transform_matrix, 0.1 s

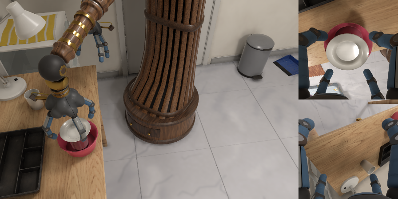R 508 -135 148, 45 21 -87, 88 -27 39, 195, tips 0 -110 179, 109 0 179, 0 109 179, -109 0 179. L 860 110 138, 1 0 -100, -28 -96 0, 133, tips 0 76 179, 76 1 179, 0 -76 179, -77 0 179. Camera 1174 679 897, -57 -38 -73, -56 83 0
right matrix: 0.156 0.878 0.453 0.508 0.939 -0.274 0.208 -0.135 0.306 0.393 -0.867 0.148; gripper: 0.195; thumb: 0.000 -0.110 0.179; index: 0.109 0.000 0.179; middle: 0.000 0.109 0.179; ring: -0.109 0.000 0.179
left matrix: 0.960 -0.278 0.011 0.860 -0.278 -0.960 -0.004 0.110 0.011 0.001 -1.000 0.138; gripper: 0.133; thumb: 0.000 0.076 0.179; index: 0.076 0.001 0.179; middle: 0.000 -0.076 0.179; ring: -0.077 0.000 0.179

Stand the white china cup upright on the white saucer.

right matrix: 0.156 0.877 0.454 0.508 0.939 -0.274 0.208 -0.136 0.307 0.393 -0.867 0.149; middle: 0.000 0.110 0.179
left matrix: 0.960 -0.279 0.031 0.852 -0.277 -0.959 -0.051 0.081 0.044 0.040 -0.998 0.168; thumb: 0.000 0.077 0.179; index: 0.077 0.001 0.179; middle: 0.000 -0.077 0.179
